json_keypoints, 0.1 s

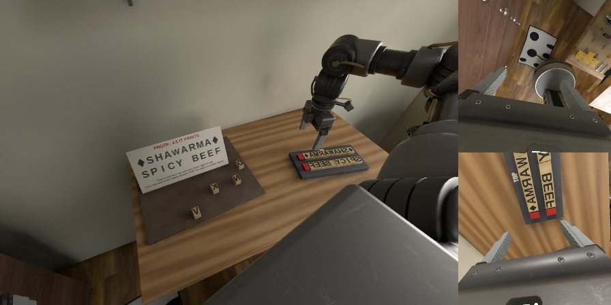R 382 -589 145, 0 0 -100, -91 42 0, 100. L 399 345 89, 0 0 -100, 0 -100 0, 110. Base. Head -35 47. Camera 115 -46 628, 56 -39 -73, -57 -82 0
{"right": {"points": [382.1, -588.7, 265.3, 436.4, -614.4, 145.3, 327.6, -563.5, 145.3]}, "left": {"points": [399.0, 345.2, 208.9, 399.0, 280.1, 88.9, 399.0, 410.1, 88.9]}, "base": [0.0, 0.0, 0.000], "head": [-0.609, 0.823]}

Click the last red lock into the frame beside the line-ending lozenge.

{"done": true}
